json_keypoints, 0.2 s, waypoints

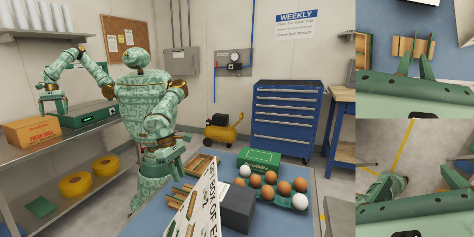R 436 -364 246, 29 15 -94, 43 -90 -1, 110. L 630 393 92, 11 31 -95, 94 -33 0, 22. Base. Camera 1186 586 501, -90 -30 -31, -30 95 -6
{"right": {"points": [400.7, -382.5, 359.7, 408.1, -305.7, 247.2, 463.8, -423.2, 245.7]}, "left": {"points": [616.9, 356.0, 205.1, 649.7, 386.0, 91.7, 610.2, 400.0, 91.7]}, "base": [0.0, 0.0, 0.000]}

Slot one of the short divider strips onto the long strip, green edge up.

{"right": {"points": [400.7, -382.4, 359.7, 408.2, -305.5, 247.2, 463.9, -423.0, 245.8]}, "left": {"points": [616.0, 346.8, 196.0, 644.9, 379.2, 82.2, 604.3, 389.6, 82.6]}, "base": [0.1, -0.1, 0.000]}
